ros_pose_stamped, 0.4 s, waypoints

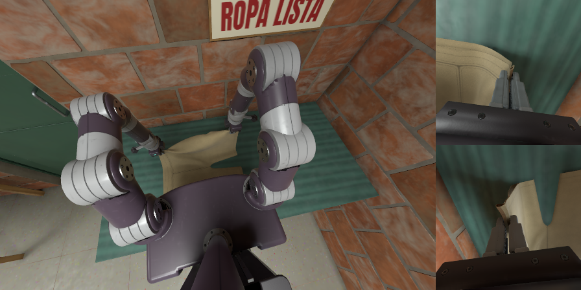R 408 -191 992, 15 -1 -99, -99 5 -15, 10. L 426 216 890, 15 -1 -99, 99 -5 15, 7. Base. Camera 6 -15 1653, 45 -11 -89, -24 -97 0
right_pose: {position: {x: 0.4077, y: -0.1909, z: 0.9923}, orientation: {x: -0.689, y: 0.721, z: -0.053, w: 0.050}}
right_gripper: {position: 0.0099}
left_pose: {position: {x: 0.4261, y: 0.2158, z: 0.8900}, orientation: {x: 0.722, y: 0.688, z: 0.050, w: 0.054}}
left_gripper: {position: 0.0075}
base: {forward: 0.0000, left: 0.0000, turn_left: 0.000}

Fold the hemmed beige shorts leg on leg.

right_pose: {position: {x: 0.4064, y: -0.1909, z: 0.9929}, orientation: {x: -0.689, y: 0.721, z: -0.053, w: 0.051}}
right_gripper: {position: 0.0055}
left_pose: {position: {x: 0.4246, y: 0.2157, z: 0.8910}, orientation: {x: 0.721, y: 0.688, z: 0.051, w: 0.054}}
left_gripper: {position: 0.0081}
base: {forward: -0.0588, left: 0.0028, turn_left: 0.000}
